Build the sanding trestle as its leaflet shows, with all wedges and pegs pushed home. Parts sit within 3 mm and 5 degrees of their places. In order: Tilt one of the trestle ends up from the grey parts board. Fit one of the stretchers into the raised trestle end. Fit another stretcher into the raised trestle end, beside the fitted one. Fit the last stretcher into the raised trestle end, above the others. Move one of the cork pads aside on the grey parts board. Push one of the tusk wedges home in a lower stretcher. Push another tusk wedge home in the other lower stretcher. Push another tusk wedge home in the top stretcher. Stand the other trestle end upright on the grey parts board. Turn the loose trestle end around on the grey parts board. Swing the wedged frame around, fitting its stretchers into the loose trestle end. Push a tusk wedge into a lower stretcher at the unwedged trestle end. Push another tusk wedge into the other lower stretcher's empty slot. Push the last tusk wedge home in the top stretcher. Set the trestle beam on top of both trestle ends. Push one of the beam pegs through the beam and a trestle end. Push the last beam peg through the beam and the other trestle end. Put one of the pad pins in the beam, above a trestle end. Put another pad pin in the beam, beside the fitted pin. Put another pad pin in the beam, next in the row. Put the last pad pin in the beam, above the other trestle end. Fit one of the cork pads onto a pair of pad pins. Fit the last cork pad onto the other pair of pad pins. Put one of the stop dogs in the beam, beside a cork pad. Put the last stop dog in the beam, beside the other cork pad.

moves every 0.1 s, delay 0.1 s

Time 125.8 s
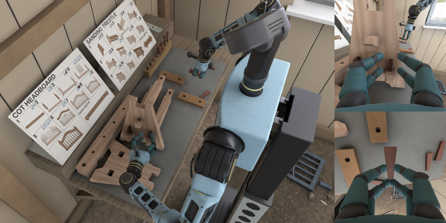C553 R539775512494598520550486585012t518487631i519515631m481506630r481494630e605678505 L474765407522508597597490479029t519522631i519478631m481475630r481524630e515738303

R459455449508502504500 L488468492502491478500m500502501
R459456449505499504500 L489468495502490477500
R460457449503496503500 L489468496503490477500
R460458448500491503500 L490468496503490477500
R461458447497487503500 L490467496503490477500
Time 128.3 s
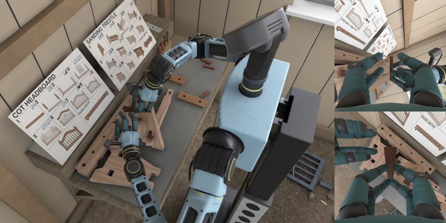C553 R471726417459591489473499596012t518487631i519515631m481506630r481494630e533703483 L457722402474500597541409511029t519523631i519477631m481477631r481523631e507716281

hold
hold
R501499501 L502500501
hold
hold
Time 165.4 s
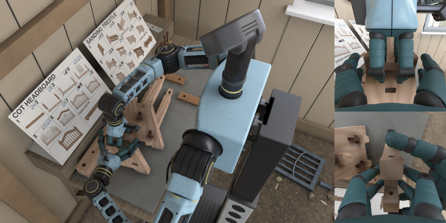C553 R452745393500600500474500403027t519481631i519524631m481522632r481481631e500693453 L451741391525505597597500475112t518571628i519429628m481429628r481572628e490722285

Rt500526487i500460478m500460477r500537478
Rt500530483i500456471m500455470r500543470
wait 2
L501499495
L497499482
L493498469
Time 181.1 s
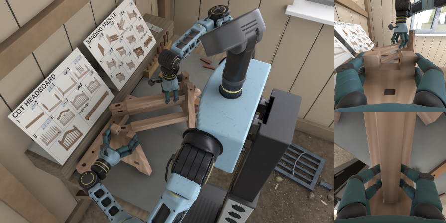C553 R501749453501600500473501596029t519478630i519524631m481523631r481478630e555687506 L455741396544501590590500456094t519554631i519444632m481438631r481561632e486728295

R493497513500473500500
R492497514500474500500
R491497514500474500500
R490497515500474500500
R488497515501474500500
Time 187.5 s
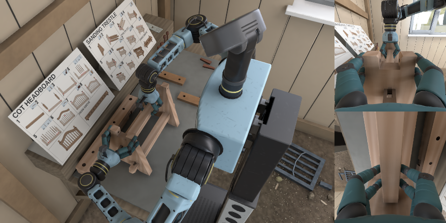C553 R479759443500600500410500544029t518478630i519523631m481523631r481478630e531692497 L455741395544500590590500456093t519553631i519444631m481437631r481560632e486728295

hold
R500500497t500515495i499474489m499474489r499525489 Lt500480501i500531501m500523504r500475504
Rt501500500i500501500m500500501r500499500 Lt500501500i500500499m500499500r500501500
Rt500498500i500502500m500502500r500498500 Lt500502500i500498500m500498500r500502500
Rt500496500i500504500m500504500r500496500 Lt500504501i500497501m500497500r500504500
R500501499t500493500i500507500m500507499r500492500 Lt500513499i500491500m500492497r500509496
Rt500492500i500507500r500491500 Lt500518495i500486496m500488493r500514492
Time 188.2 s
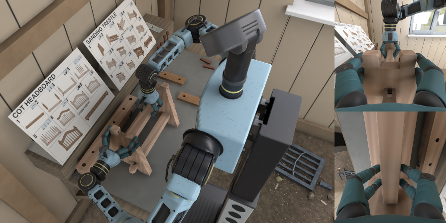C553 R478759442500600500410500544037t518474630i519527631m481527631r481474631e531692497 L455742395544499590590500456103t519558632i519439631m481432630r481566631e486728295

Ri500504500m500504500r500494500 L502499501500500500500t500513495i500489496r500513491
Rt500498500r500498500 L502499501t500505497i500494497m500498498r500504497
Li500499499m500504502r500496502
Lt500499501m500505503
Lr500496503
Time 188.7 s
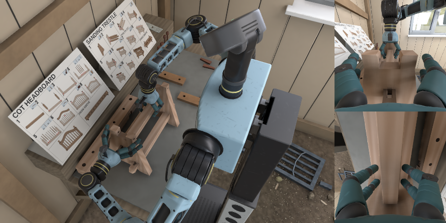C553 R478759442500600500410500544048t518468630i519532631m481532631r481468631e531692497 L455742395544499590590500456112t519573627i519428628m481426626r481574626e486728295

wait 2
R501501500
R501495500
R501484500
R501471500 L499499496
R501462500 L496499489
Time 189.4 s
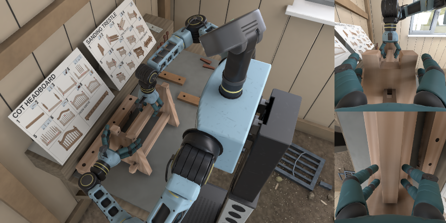C553 R478758442500600500410500544048t518468630i519532631m481532631r481468631e531691497 L455742395544499590590500456112t519572628i519428628m481428627r481572628e486728295

R502465500 L492498482
R501476500 L490495477
L488488473
L486478469
L487476473
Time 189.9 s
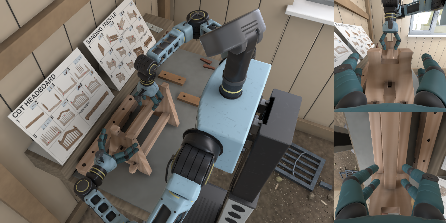C553 R478747442500600500410500544048t518468630i519532631m481532631r481468631e531687498 L451740388544499590590500456112t519572628i519428628m481428627r481572628e486725291

L492482482
L497490491
hold
hold
hold
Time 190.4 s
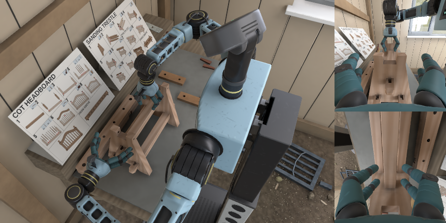C553 R478746442500600500410500544048t518468630i519532631m481532631r481468631e531687498 L448735382544499590590500456112t519572628i519428628m481428627r481572628e486722289

hold
hold
hold
L501500500
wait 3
R509480502500508502500t500504500i500495500m500495500r500505500 L501499499t500486503i500510503m500511504r500488503
R516460503500515503500
R522444505500522505500t500504501i500495500m500495500 Lt500490502m500510503
R526439506500524505500t500504501i500495500m500495500r500504500 L502499500t500487500i500515501m500514501r500485501
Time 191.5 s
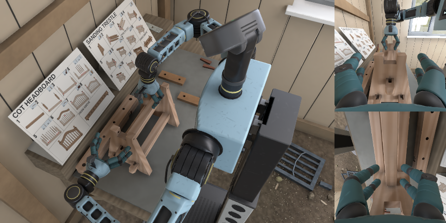C553 R480742443499600500413499549042t518471630i519529631m481529631r481471631e533685499 L448735382544499590590500456111t519562631i519435630m481434630r481564630e486722289

R528441510500525505500t500504500i500495500m500495500r500504500 Lt500487500i500514501m500513500r500486501
R530448515500525504500t500501500i500498500m500498500r500501500 Lt500488500i500513500m500512500r500487500
R534461523499526502500t500508498i500489497m500488497r500511497 Lt500488500i500512500m500511500r500488500
R538475532498526501500t500502500i500499500m500499500r500502500e553488514 Lt500488500i500512500m500512500r500489500
R542493542498525499500t500506499i500490498m500490498r500509498 Lt500488500i500513500m500512500r500488500
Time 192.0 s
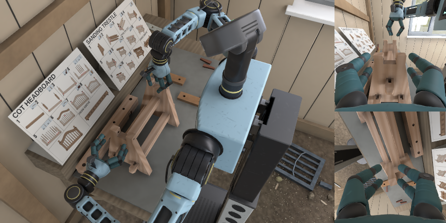C553 R491720448492600501436494577026t518478630i519520630m481520630r481479630e548676505 L448735382544499590590500456072t519542631i519454631m481453631r481545631e486722289

R544508548497523498500t500498501i500504501m500504501r500497501 Lt500488500i500512500m500512500r500488500
R545520552497521497500i500504501r500497501 Lt500488500i500512500m500512500r500488500
R544527553497519497500 Lt500495500i500512500m500512500r500488500
R543530553497518497500r500498501 Lt500495500i500510500m500511500r500495500
R543532553497517496500 Lt500497500i500505500m500505500r500495500
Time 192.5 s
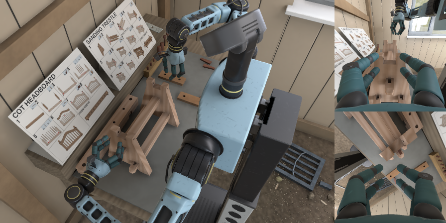C553 R507724467493600499461499592029t518477631i519522631m481522631r481477631e579678506 L448735382544499590590500456039t519527631i519472631m481471631r481528631e485722289

R543532553497517496500 Lt500499500i500501500r500498500
R543532553497517496500 Lt500494498i500510497m500510497r500488497
R543531554497518497500 Lt500499500i500501500m500502500r500498500
R543532554497518497500e543495475 Lt500494499i500509498m500510498r500491498
R542532553498517497500e533496478 Lt500502501i500498501m500498501r500503501
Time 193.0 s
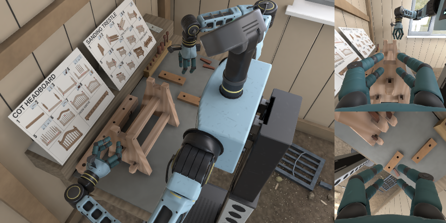C553 R522736485497600495481505598030t518477631i519523631m481523631r481477631e599676499 L448735382544499590590500456026t519521630i519479630m481479630r481520630e485722289

R542533553498517497500e527497481
R541533552499516498500e518497485 Lr500504501
R541534552500516498500e515497488
R540535552501516498500
R539536552502515498500
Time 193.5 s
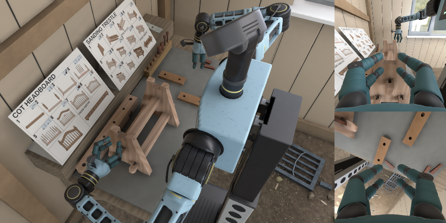C553 R539750508499600491506509599030t518477631i519523631m481523631r481477631e610675491 L448735382544499590590500456029t519523631i519478631m481478631r481522631e485722289

R538538552503515499500
R537539551504514499500
R537539551505514499500
R537539551505513499500e490507509
R537539551505513499500e487510511
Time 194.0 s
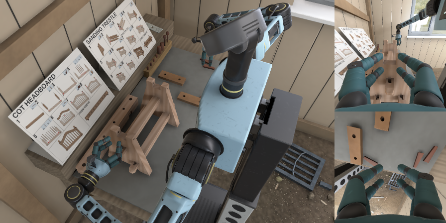C553 R553765529499600494526506596030t518477631i519523631m481523631r481477631e609675492 L448735382544499590590500456030t519523631i519478631m481477631r481522631e485722289

R535540549505513499500
R531543543505512499500
R524544535504509499500
R515533523503506499500
R507519512
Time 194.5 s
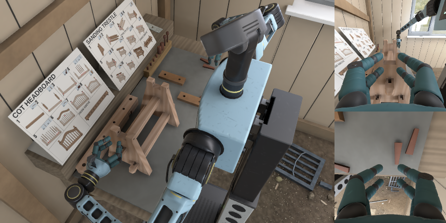C553 R565780545499600498540502592030t518477631i519523631m481523631r481477631e602679497 L448735382544499590590500456030t519523631i519478631m481477631r481523631e485723289

R502507504
hold
hold
hold
hold
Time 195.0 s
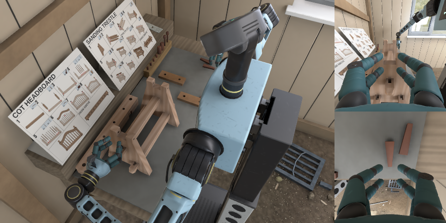C553 R567785548500600500542500591030t518477631i519523631m481523631r481477631e599680499 L448735382544499590590500456030t519523631i519478631m481477631r481523631e485723289

hold
hold
R499499498 L500500498
hold
hold
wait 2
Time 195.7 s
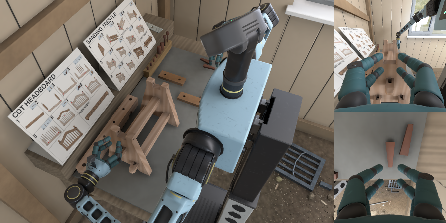C553 R567785548500600500542500591030t518477631i519523631m481523631r481477631e599680499 L448735382544499590590500456030t519523631i519478631m481477631r481523631e485723289

R501512498
R501525498
R501534498
R500535499501500500500
R500525500
hold
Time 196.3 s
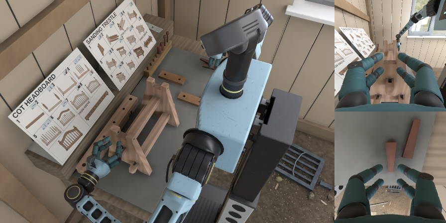C553 R566795547500600499542500591030t518477631i519523631m481523631r481477631e591684503 L448735382544499590590500456030t519523631i519478631m481477631r481523631e485723289

R501505499
hold
hold
hold
Rt500505500i500495500m500495500r500504500
hold
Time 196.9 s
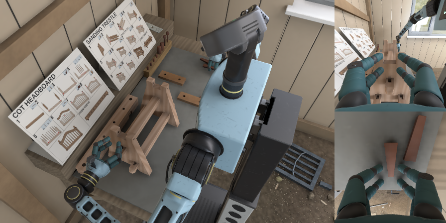C553 R566797548500600500542500591029t519478631i519523631m481523631r481477631e590685503 L448735382544499590590500456030t519523631i519478631m481477631r481523631e485723289

Rr500505500
Rt500505500i500495500m500495500r500505500
Rt500505500i500495500
Rt500505500m500495500r500505500
Rt500505500i500495500m500495500r500505500
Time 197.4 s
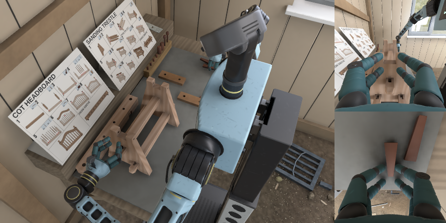C553 R566797547500600500542500591015t519484631i519516631m481517631r481483631e590685503 L448735381544499590590500456030t519523631i519478631m481477631r481523631e485723289

Rt500505500i500495500m500495500r500505500
Rt500500499i500501500m500495500r500505500
Rt500500499i500501499m500495500r500505500
Rm500495500r500505500
Rm500495500r500505500
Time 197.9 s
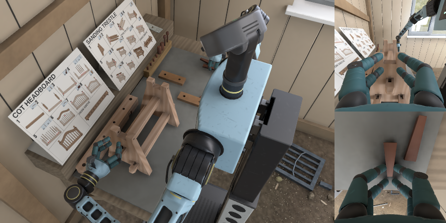C553 R566797547500600500542500591014t519485631i519515631m481510631r481490631e590685503 L448735382544499590590500456030t519523631i519478631m481477631r481523631e485723289

Rm500495500
Rm500499500r500501500
Rt500504499i500494499m500495498r500505498
Rt500507497i500489496m500490495r500510495
Rt500508497i500487495m500488494r500512494
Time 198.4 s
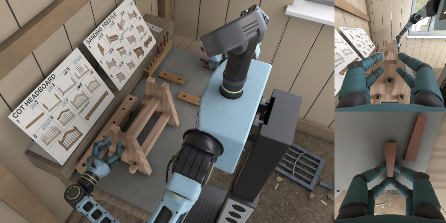C553 R566797548500600500542500591014t519485631i519515631m481507631r481493631e590685503 L448735382544499590590500456030t519523631i519478631m481477631r481523631e485723289

hold
hold
R497479494 L503479508497500492500e494491496
R493459488 L506460518493501485500
R483448476500500501500 L509444525490501479500
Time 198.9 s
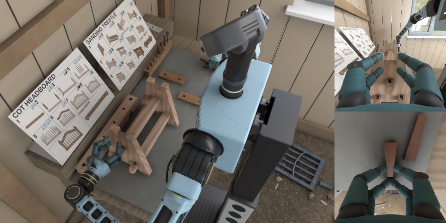C553 R566797547500600500542500591011t519487630i519514630m481505630r481494630e591684503 L448734382544499590590498456030t519523631i519478631m481477631r481523631e485722289

R474449463 L511440528489501476500
R466454454501500501500 L512444531489500475500e486494505
R461457449501500501500 L511452534488499475500e485498510
R459459448 L511463538488499475500e484500515
R459460446500500501500 L511472542488498475500e481499517
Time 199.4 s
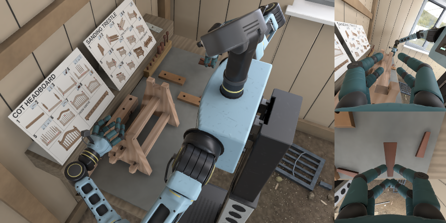C553 R555777532499600501542499591011t519487630i519514630m481505630r481494630e606676495 L452712395544499590583462458030t519523631i519478631m481477631r481523631e478717290

R460460446500500502500 L512481545487498476500
R461461445 L512488546487498476500
R461461445 L511493546487498476500
R460461445500500501500 L511496545487498476500
R460461445 L510498542487498476500
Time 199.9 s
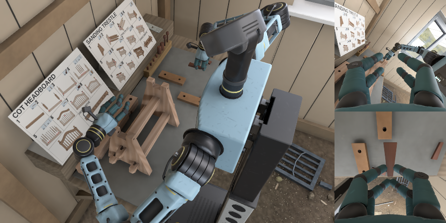C553 R539762512497600502542499591011t519487630i519514630m481505630r481494630e608675493 L456705413543499590566431469030t519523631i519477631m481477631r481523631e470718299

R460461445500500501500 L509501538487498476500
R460461445 L509503533487499476500
R460461445500500502500 L508506529487499475500
R460461445 L507508525488500475500
R460461445 L506510522488500475500
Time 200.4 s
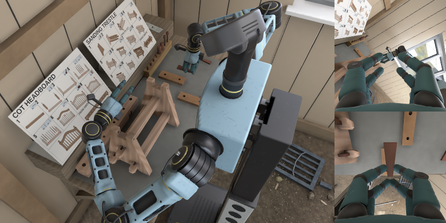C553 R523747491496600503542499591011t519487630i519514630m481505630r481494630e598677499 L459706427542501591539410483030t519523631i519478631m481477631r481523631e465718308

R460461445500499501500 L507510520489500475500
R460461445e434504521 L506510518489500477500e497501511
R460460445500499501500 L504507513492500483500e495498510
R460460445501500501500
R461461445501500502500
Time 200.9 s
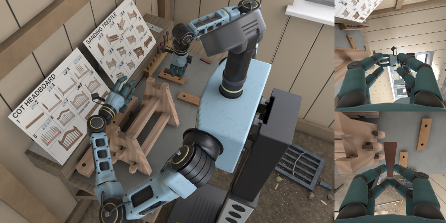C553 R507732471495600503542500591011t519487630i519514630m481505630r481494630e574679507 L461710435542500591510401495030t519523631i519478631m481477631r481523631e463718313

R461461444 L501500499
R461461444
R460461445e421481482
R460461445500500502500e425477474
R463463448
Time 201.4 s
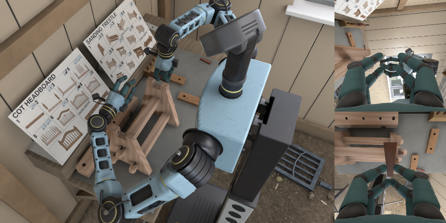C553 R493719452493600504542499591011t519487630i519514630m481505630r481494630e548675505 L461710435542500591508400496030t519523631i519478631m481477631r481523631e463718313

R474473461
R486484477
hold
hold
hold
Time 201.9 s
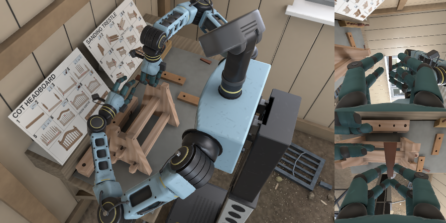C553 R483709438492600504542499591011t519487630i519514630m481505630r481494630e530669497 L460710435542500591508400496030t519523631i519478631m481477631r481523631e463718313

hold
R501500499
hold
hold
R502500500
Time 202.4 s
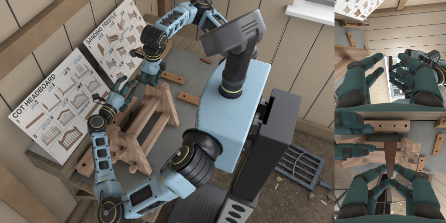C553 R483709438492600504542500591011t519487630i519514630m481505630r481494630e530669497 L461710435542500591508400496030t519523631i519478631m481477631r481523631e463718313

hold
hold
hold
L505498509499500499500
L508498517498500499500
L512498524
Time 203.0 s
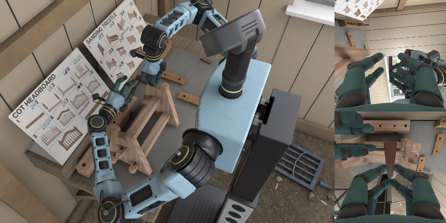C553 R483709438492600504542500591011t519487630i519514630m481505630r481494630e531669497 L461710436542500591508400497030t519523631i519478631m481477631r481523631e462717315

L512498525498500500500
L510499518
L506499510
hold
hold
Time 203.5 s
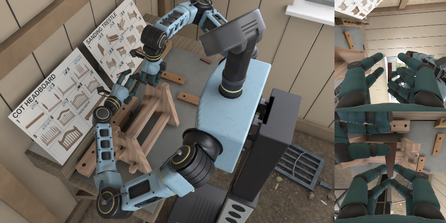C553 R483709438492600504542500591011t519487630i519514630m481505630r481494630e531669497 L464710444543502590507400499030t519523631i519478631m481477631r481523631e460717320

hold
hold
Lt500491500i500508500m500507500r500493500
Lt500485500i500508501m500517495r500483495
Li500509501m500517494r500483494
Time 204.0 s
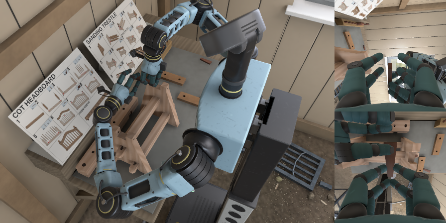C553 R483709438492600504542500591011t519487630i519514630m481505630r481494630e531669497 L464710444543502590507400499022t519519631i519481631m481480631r481519631e460717321

Li500510500m500517493r500483493
Lm500516492r500484492
Lm500516492r500484492
hold
hold
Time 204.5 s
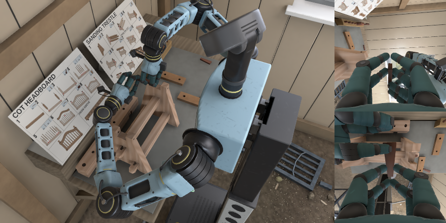C553 R483709438492600504542500591011t518487630i519514630m481505630r481494630e531669497 L464710444543502590507400499000t519508631i519492631m481489628r481510628e460717321

hold
Rt500503499i500494498m500495498r500506498
Rt499500500i500501500m500499500r500499500
Rt500498500i500502500m500502500r500498500
Rt500496500i500504500m500504500r500496500
Rt501490500i500509500m500515500r500487500
Rm500515500r500486500
Rt500496500i500504500
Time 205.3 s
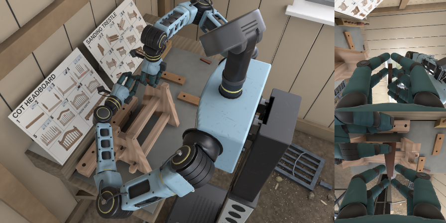C553 R483709438492600504542500591021t518481630i519518630m481511631r481488631e531669497 L464710444543502590507400499000t519508631i519492631m481489628r481510628e460717321

Rm500506500r500494500
hold
Rt500500501
R505492504i500500501
R510479512500501501500
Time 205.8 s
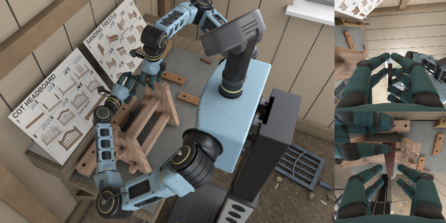C553 R483709438492600504542500591030t518477631i519523631m481523631r481477631e531669497 L464710444543502590507400499000t519508631i519492631m481489628r481510628e460717321

R518478526500501502500 L499502498501500502500
R525490542499502503500 L496506497503501505500
R531507554499503503500 L490502493505502510500
R533518562499504503500 L485491490507503515500
R534522565499504503500 L481478486509504520500
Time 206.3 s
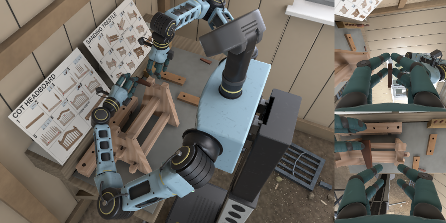C553 R492706454488599503544503590030t519477631i519523632m481523631r481477631e550671505 L462710442544502590515401494000t519508631i519492631m481489628r481510628e461718320

R534524565499504503500 L479470482511504522500
R534524565499504503500 L477468478512504523500
R535524564499504503500 L477471474513504523500
R535524564500504503500 L476478468513503523500
R534526564500504503500 L475487461515502522500e503497482
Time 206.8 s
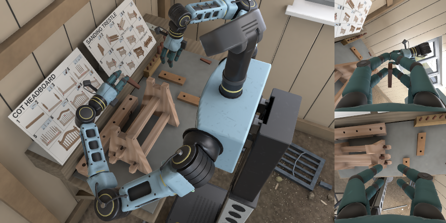C553 R504716479483599500549508587030t519477631i519523632m481523631r481477631e583677505 L453700434548503588544413479000t519508631i519492631m481489628r481510628e459715318

R534528563500503503500 L474497452516500521500e509503475
R533530561500503502500 L474506444517499519500e516508470
R533533560501503501500e539501479 L474515438518498518500e521512468
R532536558 L475521435519498517500e524512469
R532540557502502499500 L476528435519498517500
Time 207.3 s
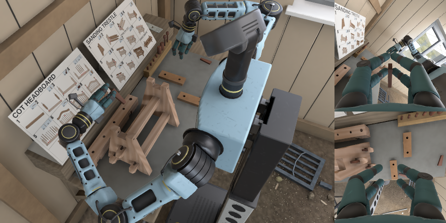C553 R516728504481598500552510585030t519477631i519523632m481523631r481477631e603676496 L443702413546496589565434463000t519508631i519492631m481489628r481510628e465717307

R532542556502501498500 L478534437519498517500
R531544555 L481543442518498518500e525521491
R531544555503501498500 L485552450517497519500e524524500
R531545554503501497500 L490561460516497519500e521524507
R531545554 L496568471514496519500e516522512
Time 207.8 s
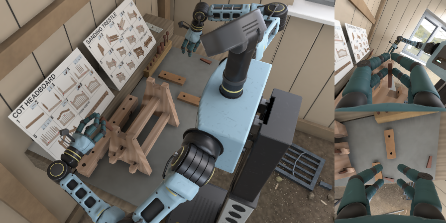C553 R528745525483599502553507584030t519477631i519523632m481523631r481477631e607676494 L435718392545487588580462454000t519508631i519492631m481490628r481510628e475724302

R530545554503500497500 L500573480513496519500e512520517
R530545554 L503576487511496518500e509518521
R530544554503500497500 L506577493510496518500
R530544554 L507576497509496517500
R529544554503501497500 L510566505507497514500
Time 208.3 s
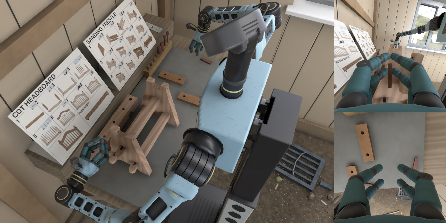C553 R540763547486599504553504585030t519477631i519523632m481523631r481477631e601678498 L435746387543484589589490455000t519508631i519492631m481490628r481510628e478732310

R529545554 L514549515504498510500
R527546550503501498500 L514531520
R523549542503501498500 L511517516500500503500
R516542530
R508528517503500499500
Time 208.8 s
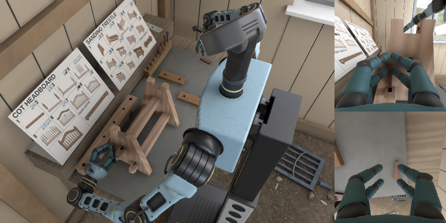C553 R550781565489599505554502584030t519477631i519523632m481523631r481477631e585685504 L439760392543484589590499456000t519508631i519492631m481490628r481510628e479735318

hold
hold
hold
hold
hold
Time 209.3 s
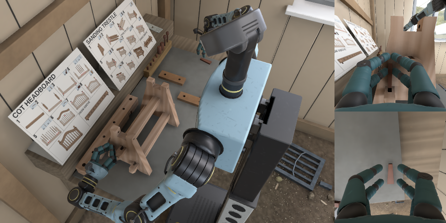C553 R551785567489599507554500584030t519477631i519523632m481523631r481477631e582687505 L439760392543484589590499456000t519508631i519492631m481490628r481510628e479735318

hold
hold
R499498498
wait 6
R501512499 L501502500
R501525500 L501504500
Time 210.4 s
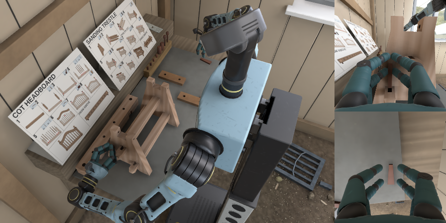C553 R550785567489599507554500584030t519477631i519523632m481523631r481477631e582687505 L439760392543484589590499456000t519508631i519492631m481490628r481510628e479735318

R501535500499500499500 L501505500
R501535500 L501506500
R501526499 L501506499
R501514499501500500500 L501505499
L501504498
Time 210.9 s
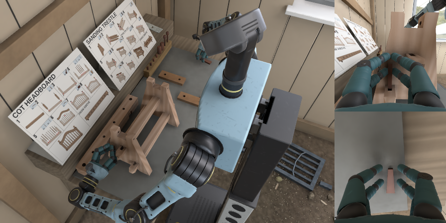C553 R551796568490599506554501584030t519477631i519523632m481523631r481477631e573696505 L439763393543484589590499456000t519508631i519492631m481490628r481510628e478735320

hold
Rm500501501r500500501
hold
hold
Rt500506500i500494500m500496501r500504501 L501501501497500501500
